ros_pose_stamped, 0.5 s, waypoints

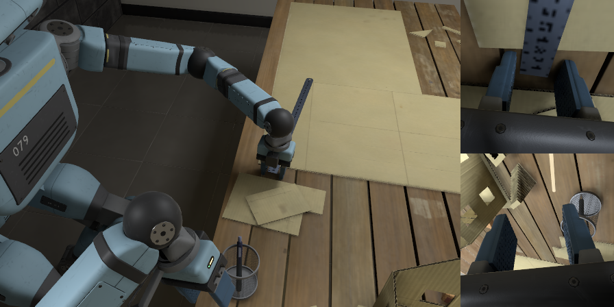R 624 -325 245, 42 -3 -91, -89 20 -42, 50. L 685 186 13, 0 0 -100, 99 -16 0, 42. Camera 710 -612 823, -14 71 -69, 98 19 0
right_pose: {position: {x: 0.6240, y: -0.3249, z: 0.2448}, orientation: {x: -0.617, y: 0.757, z: -0.146, w: 0.158}}
right_gripper: {position: 0.0497}
left_pose: {position: {x: 0.6850, y: 0.1863, z: 0.0131}, orientation: {x: -0.760, y: -0.649, z: 0.000, w: 0.000}}
left_gripper: {position: 0.0421}

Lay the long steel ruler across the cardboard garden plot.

right_pose: {position: {x: 0.6239, y: -0.3251, z: 0.2449}, orientation: {x: -0.617, y: 0.757, z: -0.146, w: 0.158}}
left_pose: {position: {x: 0.6851, y: 0.1863, z: 0.0125}, orientation: {x: -0.760, y: -0.650, z: 0.000, w: 0.000}}
left_gripper: {position: 0.0028}
